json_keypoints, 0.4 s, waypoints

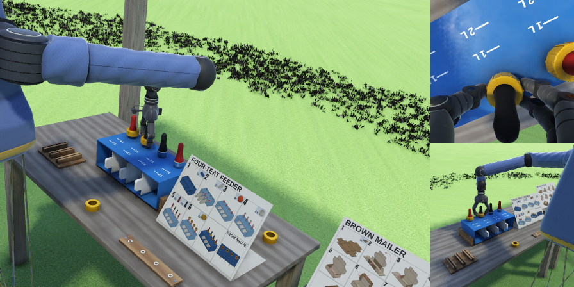R 798 -103 185, 0 0 -100, 64 76 0, 48, tips 0 -34 177, 15 37 178, -15 35 178. Base. Camera -664 -1280 1093, 79 45 -43, 55 -83 14
{"arm": {"points": [798.3, -103.0, 304.9, 776.6, -128.8, 184.9, 820.2, -77.1, 184.9], "thumb": [0.0, -33.9, 176.5], "index": [15.2, 37.4, 177.7], "middle": [-15.2, 35.1, 178.0]}, "base": [0.0, 0.0, 0.000]}

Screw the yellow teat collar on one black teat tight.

{"arm": {"points": [796.5, -102.3, 305.1, 771.0, -110.3, 185.2, 821.8, -94.0, 185.1], "thumb": [0.0, -24.8, 174.5], "index": [15.2, 31.4, 176.7], "middle": [-15.2, 28.2, 177.0]}, "base": [0.0, -0.3, -0.001]}
